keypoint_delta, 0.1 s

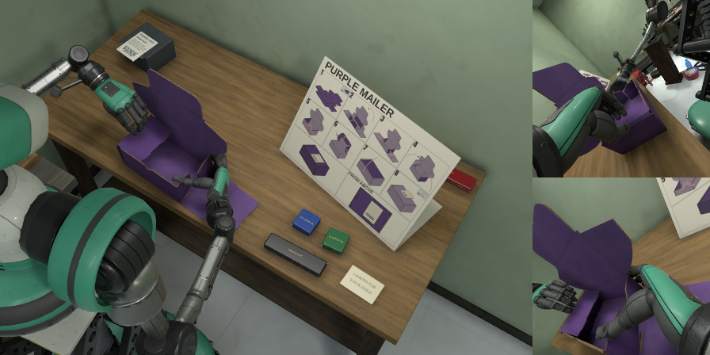R -190 1236 838, -77 16 61, 62 2 78, 96, tips 26 -17 120, 21 111 122, 4 111 122, -12 107 121, -28 104 103. L -358 1203 931, 32 92 -25, -71 40 58, 14, tips 15 -33 124, 21 -62 125, 4 -62 125, -12 -62 121, -28 -64 109. Base. Camera 2103, 0 84 54, 100 0 0

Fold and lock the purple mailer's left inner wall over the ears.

R498504499501502500501499500t488500500i500498500m500500500r500500500l500500500 L503509499493504504505497494t500506500i500498500m500498500r500497500l500497500 B500500500
